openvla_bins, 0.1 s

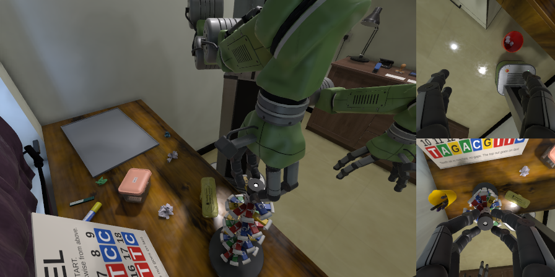R 86 83 341, -3 78 63, -51 -55 66, 19, tips 18 -17 147, 18 18 147, -18 18 147, -18 -17 147. L 467 113 558, -3 78 63, -96 -19 19, 126, tips 18 74 147, 18 -74 147, -18 -74 147, -18 74 147. Base. Camera 579, 3 -78 -63

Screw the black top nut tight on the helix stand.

128 128 128 128 128 128 40 128 128 128 128 128 128 128 128 128 128 128 128 128 128 128 128 128 128 255 128 128 128 128 128 128 128 128 128 128 128 128 128 128 128
